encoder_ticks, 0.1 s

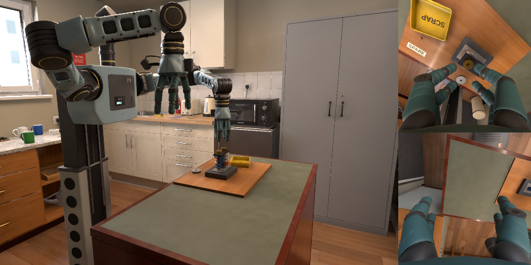R joints 127 59 -111 90 -72 101 119, 481 -339 1200, 0 0 -100, 0 100 0, 112, tips 19 -66 131, 19 66 131, -19 66 131, -19 -66 131. L joints 102 26 -109 83 -77 78 -14, 525 109 1032, 0 0 -100, 38 -93 0, 29, tips 19 23 131, 19 -22 131, -19 -22 131, -19 22 131. Torso joints 775. Base. Camera 737 -995 1253, -27 95 -18, 96 27 -1
3497,2723,781,3073,1233,3199,3402,112,19,-66,131,19,66,131,-19,66,131,-19,-66,131,3211,2349,810,2997,1168,2939,1888,29,19,23,131,19,-22,131,-19,-22,131,-19,22,131,775,0,0,2048

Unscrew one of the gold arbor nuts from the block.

3497,2723,781,3072,1234,3199,3402,112,19,-66,131,19,66,131,-19,66,131,-19,-66,131,3185,2364,824,3011,1138,2938,1538,32,19,24,131,19,-24,131,-19,-24,131,-19,24,131,775,0,0,2048
